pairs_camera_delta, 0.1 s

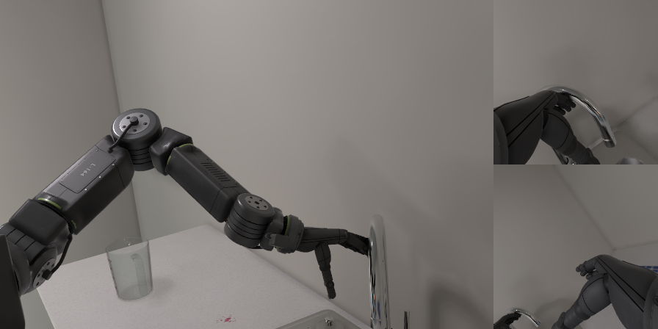R -47 221 591, 51 -14 85, 86 -2 -52, 81, tips 13 -10 103, 18 89 104, 3 90 105, -11 90 102, -24 88 86. L 181 187 984, 54 84 1, -82 53 -23, 81, tips 13 10 103, 18 -88 104, 3 -90 105, -11 -90 102, -24 -88 86. Camera 733, -11 -96 -25

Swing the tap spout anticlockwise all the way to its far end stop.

R: position x=+0 y=+0 z=+0 rotation rx=+0.0 ry=+0.0 rz=-0.1 | L: position x=+27 y=-3 z=-6 rotation rx=-1.4 ry=+2.4 rz=-0.8 thumb thumb_x=+0 thumb_y=+0 thumb_z=+0 index index_x=+1 index_y=-1 index_z=-1 middle middle_x=+0 middle_y=+0 middle_z=+0
